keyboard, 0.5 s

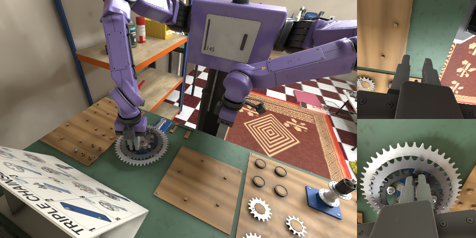R -123 477 391, 1 100 -1, -100 1 0, 8. L 192 419 425, 0 100 0, 42 0 91, 24. Base. Camera 546, 5 65 75, 100 -8 0

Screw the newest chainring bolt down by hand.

R> a1 s1 e64 x8
